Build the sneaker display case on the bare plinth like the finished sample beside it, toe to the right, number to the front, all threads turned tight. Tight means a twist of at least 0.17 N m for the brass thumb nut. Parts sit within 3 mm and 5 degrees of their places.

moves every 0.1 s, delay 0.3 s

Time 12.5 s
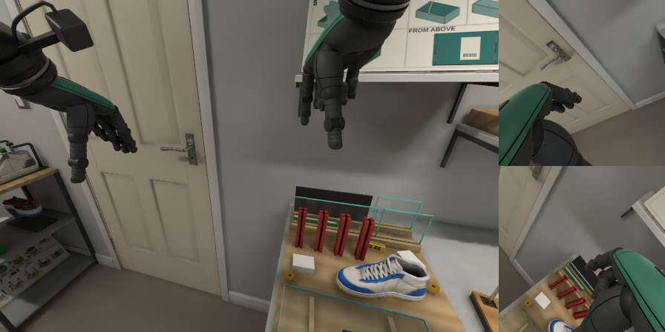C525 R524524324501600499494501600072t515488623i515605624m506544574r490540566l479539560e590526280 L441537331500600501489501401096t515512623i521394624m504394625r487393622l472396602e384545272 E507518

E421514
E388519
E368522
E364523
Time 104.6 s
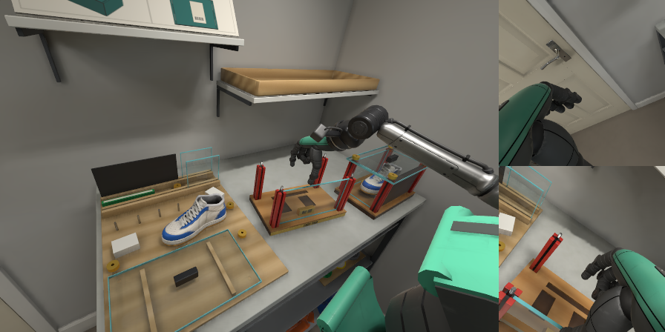C531 R541580374494600505455493589048t515504624i515590626m506544574r490540566l478539560e613552287 L384535253500600501567501425096t515512623i521394624m504394625r487393622l472396602e390543172 E458526

R440500508501485500500t500498500i499500500l501500500
R440505508501485500500
R439508507501486500500r501500500
R439509507501488500500
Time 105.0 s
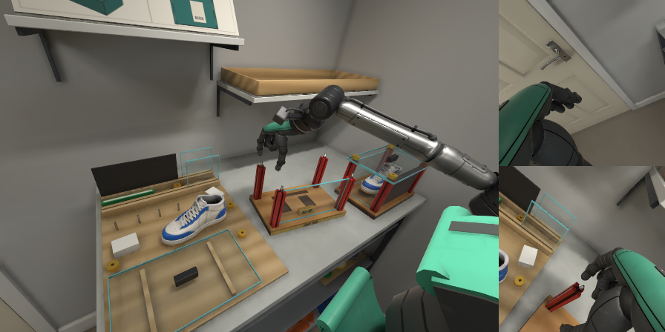C531 R518576378494600504440494580043t515508625i515587626m506544574r490540566l478539559e604547305 L384534253500600501567501425096t515512623i521394624m504394625r487393622l472396602e390543172 E458526

R440510507501489500500i501500500
R440509507501490500500e456491529
R440509507501491500500e453490526
R440507507501491500500e451490522
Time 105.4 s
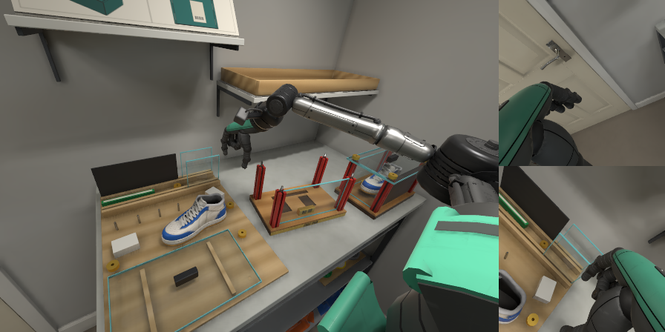C531 R493579380495600503426494567045t515506625i514587626m506544574r490540566l479539559e590542320 L384534253500600501567501425096t515512623i521394624m504394625r487393622l472396602e390543172 E458526

R440509507500492500500
R440508508501492501500
R440510507501492501500
R447509507501493501500
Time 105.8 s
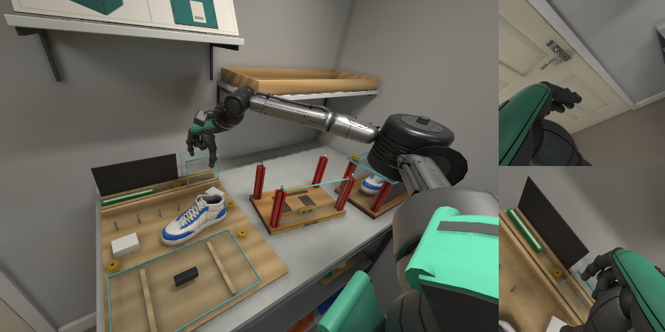C531 R469583383495600502418495557045t515506625i515587626m506544574r490540566l479539559e571539331 L384535253500600501567501425096t515512623i521394624m504394625r487393622l472396602e390543172 E458526

R457510506501495500500
R473517504
R488528502
R499538502e498512500
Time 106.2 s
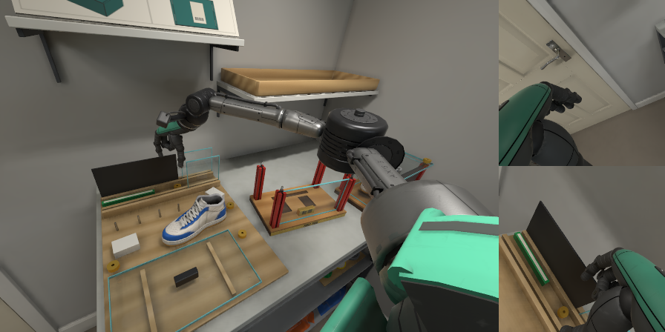C531 R446587385494600502413494548045t515506625i515587626m506544574r490540566l479539559e548539336 L384535253500600501567501425096t515512623i521394624m504394625r487393622l472396602e390543171 E458526

R502543501e499514500
R501540500e498513500
R501532500
R501520500
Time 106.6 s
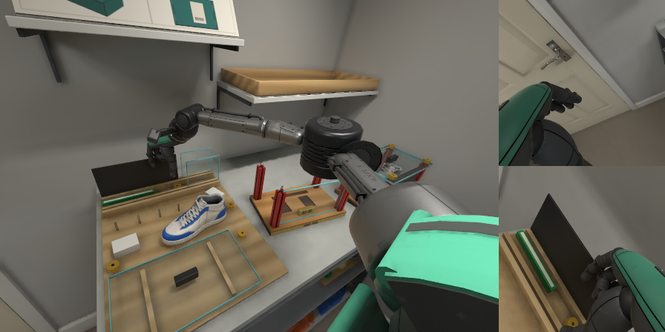C531 R441599386495600502412494547045t515506625i515587626m506544574r490540566l479539559e540543336 L384535253500600501567501425096t515512623i521394624m504394625r487393622l472396602e390543172 E458526

R501508500
hold
hold
R500499500
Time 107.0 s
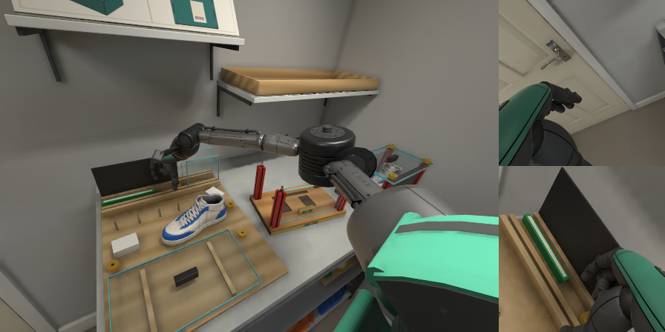C531 R441610386494600502412494547045t515506625i515587626m506544574r490540566l479539559e540548336 L384535253500600501567501425096t515512623i521394624m504394625r487393622l472396602e390543172 E458526

hold
hold
hold
R499499500
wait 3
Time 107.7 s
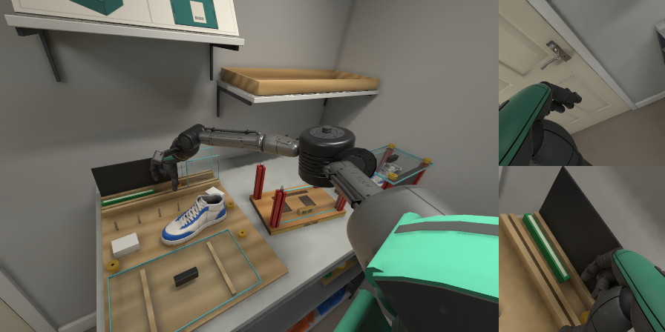C531 R441610386494600502412494547045t515506625i515587626m506544574r490540566l479539559e540548336 L384535253500600501566501425096t515512623i521394624m504394625r487393622l472396602e390543172 E458526

R501508499
R501516498
R501522497
R500521498
R499519498
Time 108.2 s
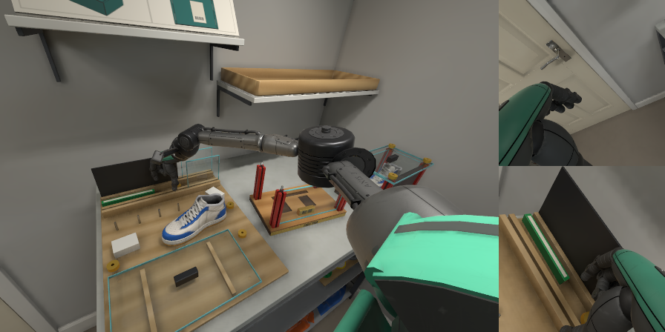C531 R441611386494600502412494547045t515506625i515587626m506544574r490540566l479539559e539548336 L384535253500600501566501425096t515512623i521394624m504394625r487393622l472396602e390543172 E458526

R497514498
R494507496
R490502494
R485500490
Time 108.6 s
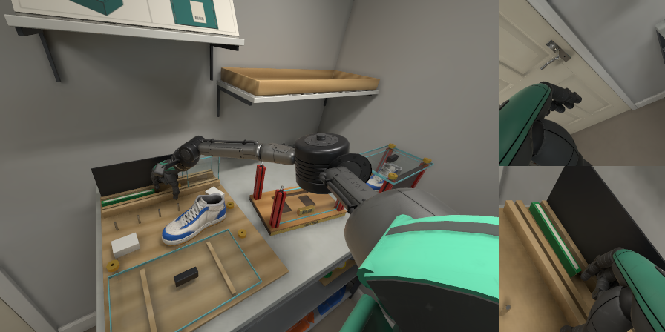C531 R441619385494600502412494547045t515506625i515587626m506544574r490540566l479539559e538552335 L384535253500600501567501425096t515512623i521394624m504394625r487393622l472396602e390543172 E458526

R480500487e486497498
R479500486e484497498
R479499487e484498497
R483499490e487499497
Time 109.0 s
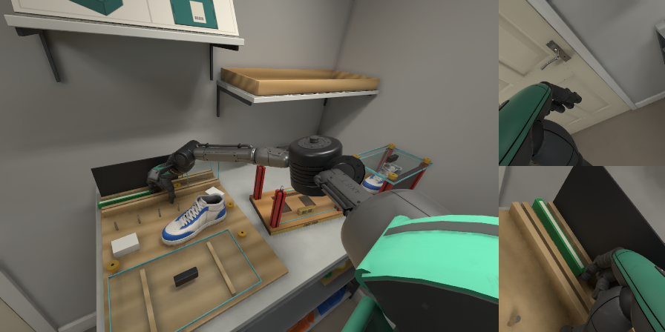C531 R437621383494600502412494547045t515506625i515587626m506544574r490540566l479539559e535553335 L384534253500600501567501425096t515512623i521394624m504394625r487393622l472396602e390543172 E458526

R488499492
R493499495
R497496498
R499486500
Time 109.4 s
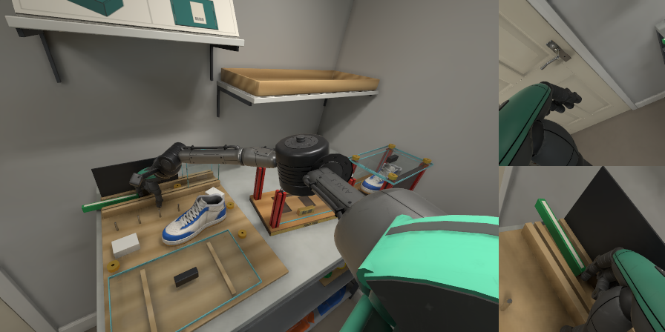C531 R430621378494600502412494547045t515506625i515587626m506544574r490540566l479539559e529552334 L384535253500600501566501425096t515512623i521394624m504394625r487393622l472396602e390543172 E458526

R500475500
R500471500
R500476500
R500486499
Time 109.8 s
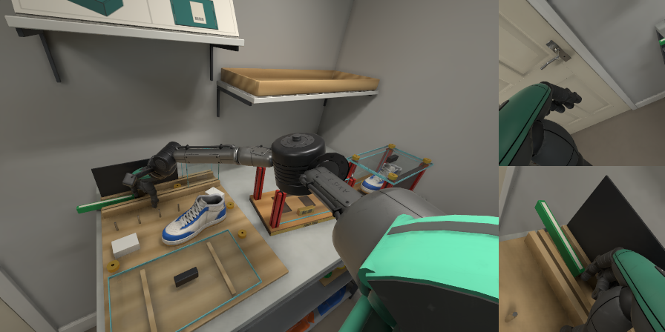C531 R428619377494600502412494547045t515506625i515587626m506544574r490540566l479539559e528552334 L384535253500600501567501425096t515512623i521394624m504394625r487393622l472396602e390543171 E458526

hold
hold
hold
R501500500
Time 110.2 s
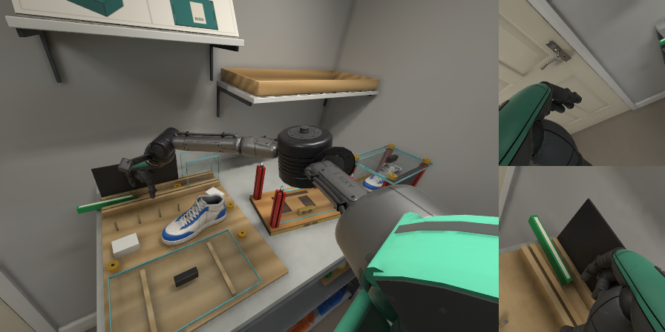C531 R427610377494600503412494547045t515506625i515587626m506544574r490540566l479539559e530548335 L384535253500600501566501425096t515512623i521394624m504394625r487393622l472396602e390543172 E458526

hold
B501507500
B503518501
B505532502
B506544503
B508555503
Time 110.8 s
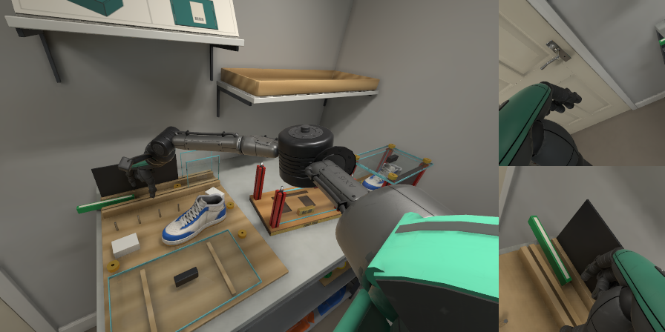C531 R427610377494600502412494547045t515506625i515587626m506544574r490540566l479539559e529548334 L384535253500600501566501425096t515512623i521394624m504394625r487393622l472396602e390543171 E458526

B509561503
B510564504
B509564504
B509561504
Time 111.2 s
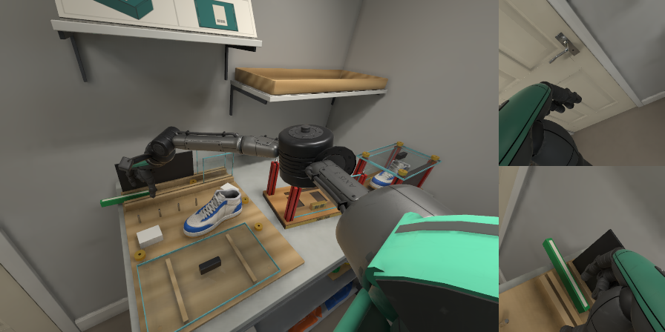C532 R428610377494600502412494547045t515506625i515587626m506544574r490540566l479539559e529548334 L384535253500600501566501425096t515512623i521394624m504394625r487393622l472396602e390543171 E458526

B508555503
B507546503
B505535502
B503521501
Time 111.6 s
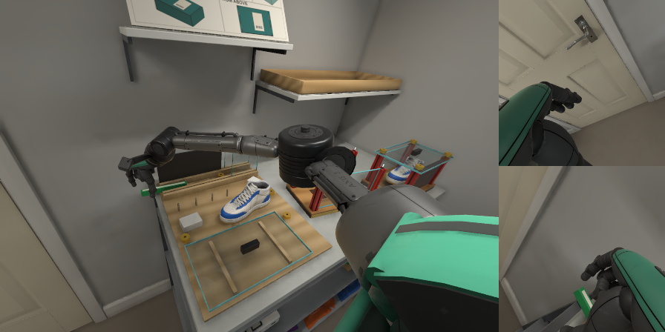C531 R428610377495600502412494547045t515506625i515587626m506544574r490540566l479539559e530548335 L384535253500600501567501425096t515512623i521394624m504394625r487393622l472396602e391543172 E458526

R503500502
hold
hold
hold
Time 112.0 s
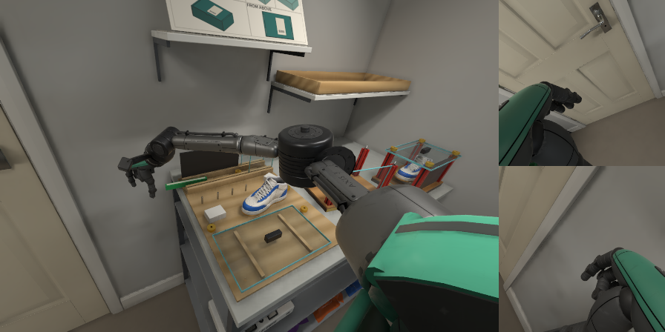C531 R428610377495600503412494547045t515506625i515587626m506544574r490540566l479539559e531548335 L384535253500600501567501425096t515512623i521394624m504394625r487393622l472396602e391543172 E458526

hold
R498499498500499500500
hold
R501500501
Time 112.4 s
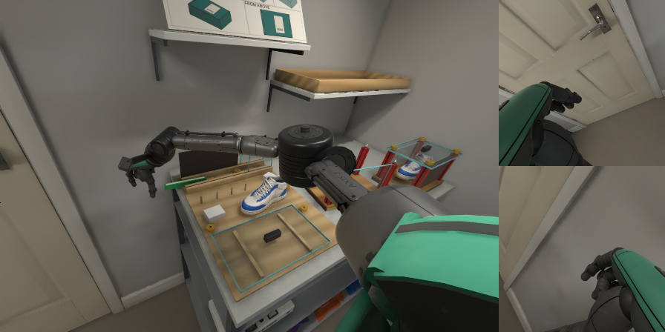C532 R427610377494600502412494547045t515506625i515587626m506544574r490540566l479539559e529548334 L384534253500600501566501425096t515512623i521394624m504394625r487393622l472396602e389543171 E458526

hold
hold
Ri500499500
Rt500506500i500494500
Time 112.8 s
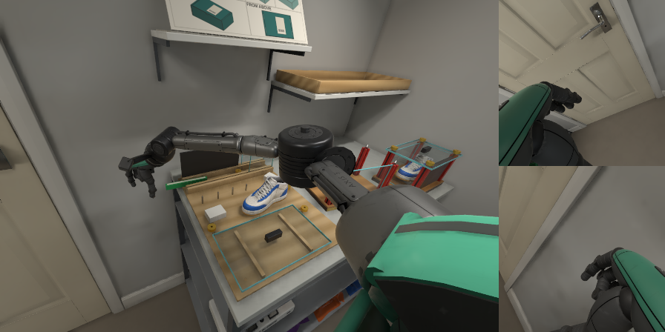C531 R427610377494600502412494547045t515506625i515587626m506544574r490540566l479539559e530548335 L384535253500600501566501425096t515512623i521394624m504394625r487393622l472396602e390543172 E458526

Rt500511500i500488500
Rt500511500i500488500
Rt500510500i500488500
Rt500509500i500495500
